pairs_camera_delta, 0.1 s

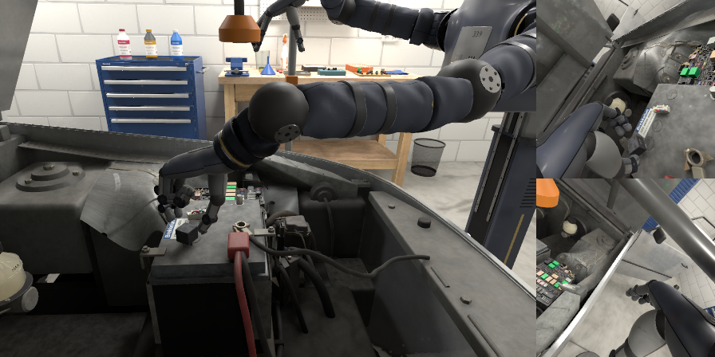R 28 -344 866, -1 91 41, -100 1 -5, 96, tips 15 -12 123, 21 106 124, 4 106 125, -13 107 122, -28 104 102. L -121 61 505, -24 92 32, 88 35 -32, 38, tips 15 -20 124, 24 -73 125, 6 -73 125, -10 -40 66, -21 -39 60. Camera 1173, 1 -91 -41

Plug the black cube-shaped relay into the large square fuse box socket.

R: position x=+0 y=+0 z=+0 | L: position x=-2 y=+11 z=+6 grip=+1 thumb thumb_x=+0 thumb_y=+0 thumb_z=+0 index index_x=+0 index_y=+0 index_z=+0 middle middle_x=+0 middle_y=+0 middle_z=+0 ring ring_x=+0 ring_y=+0 ring_z=+0 little little_x=+0 little_y=+0 little_z=-1
